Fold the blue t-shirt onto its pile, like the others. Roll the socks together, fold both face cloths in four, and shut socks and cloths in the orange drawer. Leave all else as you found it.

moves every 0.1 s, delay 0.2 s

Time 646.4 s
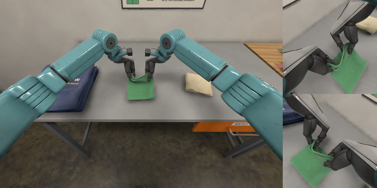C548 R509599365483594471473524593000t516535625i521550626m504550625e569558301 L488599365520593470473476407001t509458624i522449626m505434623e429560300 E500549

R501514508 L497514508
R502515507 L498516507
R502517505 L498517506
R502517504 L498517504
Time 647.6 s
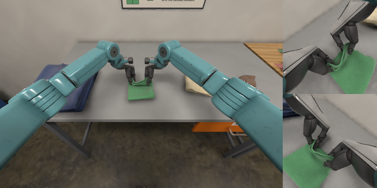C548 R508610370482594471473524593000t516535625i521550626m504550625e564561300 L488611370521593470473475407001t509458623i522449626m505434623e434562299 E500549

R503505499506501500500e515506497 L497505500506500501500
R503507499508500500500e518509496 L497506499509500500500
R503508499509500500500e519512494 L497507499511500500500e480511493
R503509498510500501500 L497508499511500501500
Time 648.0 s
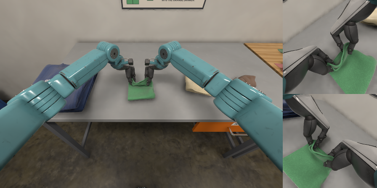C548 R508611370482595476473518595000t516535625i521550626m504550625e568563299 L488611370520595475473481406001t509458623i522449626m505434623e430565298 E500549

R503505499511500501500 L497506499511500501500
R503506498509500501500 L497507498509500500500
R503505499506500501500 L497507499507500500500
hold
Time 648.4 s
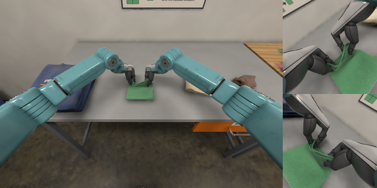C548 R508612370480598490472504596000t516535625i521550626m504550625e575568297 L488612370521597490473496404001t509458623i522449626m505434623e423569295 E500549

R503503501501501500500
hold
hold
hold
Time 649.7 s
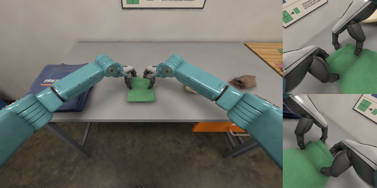C548 R509613371478598501473493596055t516511624i522582626m504581625e577570295 L488613371522598500473506404057t517490624i521417625m504418625e422571294 E500549

R500501503t500505501i500497500m500498500 L501500503503500499500t498492501i500505500m500503499
R499501503t501518500i499491499m500495499 L501500503t499475500i500512499m500507499
R499501503501500500500t501531497i499485498m500492498 L501500503t500461495i499520496m500511497
R499501504t501531495i499484497m500491498 L501500504t501466493i499520496m500512498
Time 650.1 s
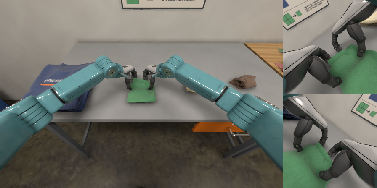C548 R509613373477597503473490596055t516509624i521578625m504580625e577570295 L488613372523597504473510404052t516489624i521422625m504421625e421572293 E500549

R499501503t501518497i500490499m500492500 L501500504t501482496m500511499
R498500503t500504500i500496500m500494500 L501499503t500499501i500504501
R499500503t499496502m500495501 L501499503t499506503i501500501m500504501
R499499504t499494502i500500501 L501500503t499506503i501500501m500503501
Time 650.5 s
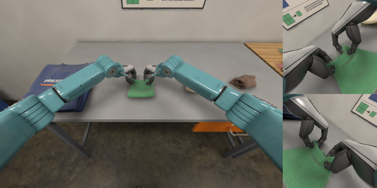C548 R508613374477597504473490596016t517536621i520564623m504570624e576570295 L488613374523597504473511404009t517461620i520439623m504435623e423571294 E500549

R499499503t499495502m500498501 L501500503t499505502
R499500503t499496501i501501501 L501500503t499504502i500500501m500502501
R499501503t499497501m500499500 L501500503
Rm500499500 L501500503t500502501
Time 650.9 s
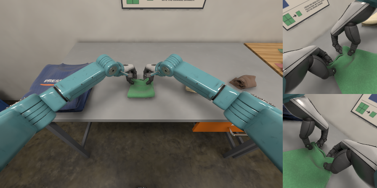C548 R508613375477597504473490596020t516531623i521564624m504567625e574570296 L489613375523597504473511404014t516467623i521438624m504438624e424571294 E500549

R500500502t500498501 Lm500502500
R500500501t500498501 Lt500501500
hold
hold
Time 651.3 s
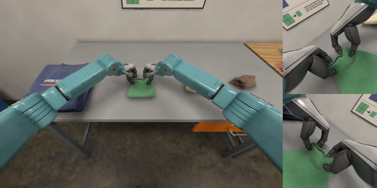C548 R507613376477597504473489596023t516528624i521565625m504566625e574569296 L489613376523597504473511404016t516470624i521438625m504440625e425571295 E500549

hold
R500501500t500497500i500502501m500501501 Lt500502501i500498501m500498501
Rt499491500i500509501m500508501 Lt500510501i500490501m500489501
Rt499484501i500516501m500515501 Lt500518501i500481501m500479501
Rt500484501i500516500m500516500 Lt500518500i500481500m500480500
Rt500485500 Lt500515499m500487499
Rt500489499 Lt499511499
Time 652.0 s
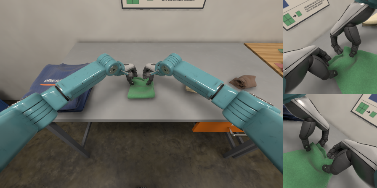C548 R507613376477597504473489596043t515519625i521577626m504577626e574569296 L489613376523597504473511404042t516481625i521424626m504425626e425571295 E500549

Rt500491499 Lt499508499i500498500m500498500
hold
Rt499495500
Rt499497500
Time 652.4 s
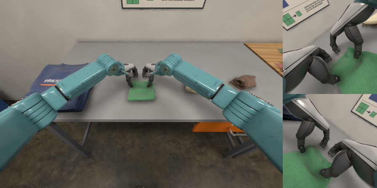C548 R507613376477597504473490596062t516508624i521584625m504584626e574569296 L489613376523597504473511404063t515494624i521416626m504416625e425571295 E500549

Lt500500501
Rt499499500 Lt500499501
Rt498500500 Lt500498501
Lt500498500
Rt498501500 L500500500t500497500
hold
R500500500t499502500 Lt500497500
hold
Rt499502500
hold
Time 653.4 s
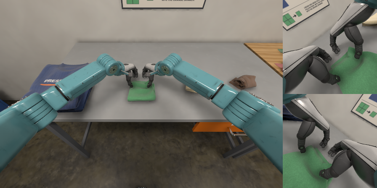C548 R507613376477597504473490596061t515508624i521584625m504584626e574569296 L489613376523597504473511404060t515491624i521416626m504416626e425571295 E500549

Rt499502500
hold
Rt499503501
R500497501 L500496500
R500490501 L500490500t499498500
R500483500t499502500 L500483501t499499500
R501478500 L499477500500500501500
R503475499500500499500t501499500 L497475499500500502500t500501500
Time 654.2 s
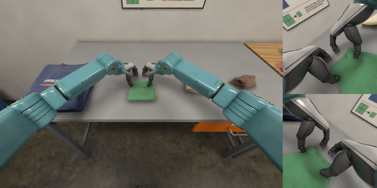C548 R507610376477597504473490596059t514510625i521584625m504584626e574568296 L489610376523597504473510404059t515490624i521416626m504416626e424569295 E500549

R508476497499500497500 L493477497499500503500
R514478495499500496500e513486502 L488478495499500503500
R519480492499500496500e519487500 L483480493499500504500
R521484492499500497500 L481484492499500504500
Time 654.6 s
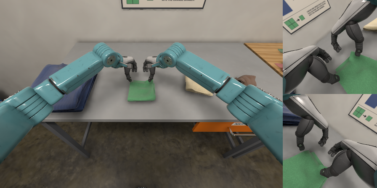C548 R509601375479598504473490596059t515510625i521584625m504584626e576565297 L488601375521598504473510404059t515490624i521416626m504416626e423566296 E500549

R518490493499500497500 L484489493
R512494496 L490494496500500501500
L495498499
hold
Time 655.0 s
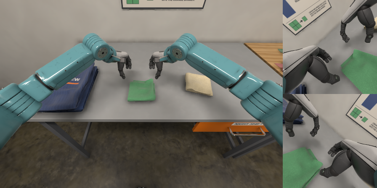C548 R518594372484599503473493596059t515510625i521584625m504584626e584560297 L480594372516599503473507404060t515490624i521416626m504416626e415563295 E500549

R500500500
L500500500
R500497500 L500497499
R500490500e493500496 L501490499e506496497
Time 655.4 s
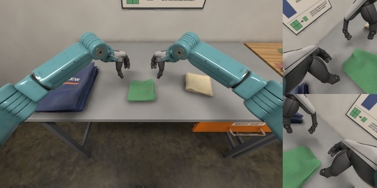C548 R519594372484599503473493596059t515510625i521584625m504584626e585560296 L479594372516599503473508404060t515490624i521416626m504416626e415563295 E500549

R499481499501500500500e488497492 L500481500e511491494
R499475499e487490492 L500475499e513487493
R500473499e488486494 L500473499e513486494
R501476501e489485494 L500476500e512484495
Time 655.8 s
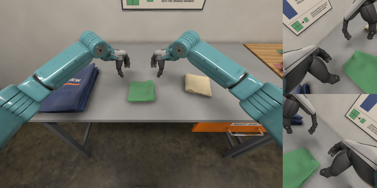C548 R519593374484599504473492596059t515510625i521584625m504584626e581563296 L479593374516599503473508404060t515490624i521416626m504416626e419564295 E500549

R500479501e489484494 L500479501e510483495
R500481500e490484494 L500480500e510483495
R500481500e489485494 L500481500e511484495
R500485500e488486493 L500485501e511485494
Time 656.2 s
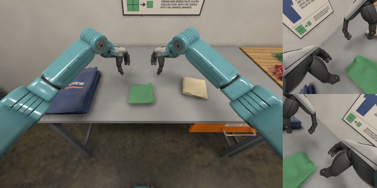C548 R519591377484599504473492596059t515510625i521584625m504584626e576565298 L479592377516599503473507404060t515490624i521416626m504416626e423566297 E500549

Re489492494 L500493501e511492494
R500499501500500500500 Le507499497
hold
hold
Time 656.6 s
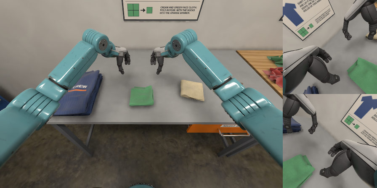C548 R519595380484599503473492596059t515510625i521584625m504584626e572570298 L479595380516599503472507404060t515490624i521416626m504416626e427571297 E500549

hold
L500499499
B499497500
R500500500 B497489500
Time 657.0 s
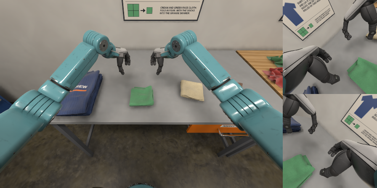C548 R519594380484599503473492596059t515510625i521584625m504584626e572570298 L479594380516599503473507404060t515490624i521416626m504416626e427571297 E500549

B494479500
B490469500
B487460500
B485453501
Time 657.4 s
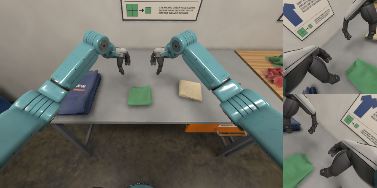C548 R519594380485599503473493596059t515510625i521584625m504584626e575570297 L479595380516599503473507404060t515490624i521416626m504416626e430571296 E500549

B483447501
B481442500
B480438500
B480437500
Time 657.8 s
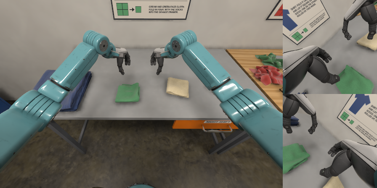C548 R519594380484599503473493596059t515510625i521584625m504584626e576570296 L479595380516599503473507404060t515490624i521416626m504416626e431571296 E500549

B480438501
B481440501
B482444500
B484449500
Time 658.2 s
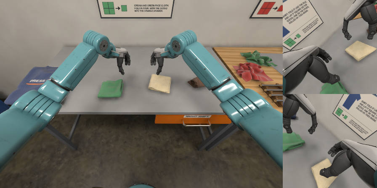C548 R519594380484599503473492596059t515510625i521584625m504584626e572570298 L479595380516599503473507404060t515490624i521416626m504416626e427571297 E500549

B486456500
B488464500
B491473500
B495482501
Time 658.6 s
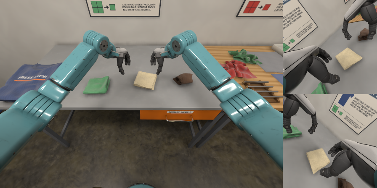C548 R519594380484599503473492596059t515510625i521584625m504584626e572570298 L479594380516599503473508404060t515490624i521416626m504416626e427571297 E500549

hold
hold
hold
hold
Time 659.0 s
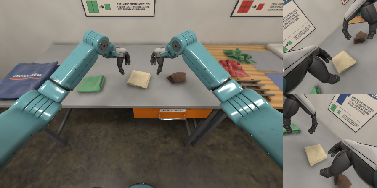C548 R519594380484599503473492596059t515510625i521584625m504584626e572570298 L479595380515599503473507404060t515490624i521416626m504416626e427571297 E500549

hold
hold
hold
E498501
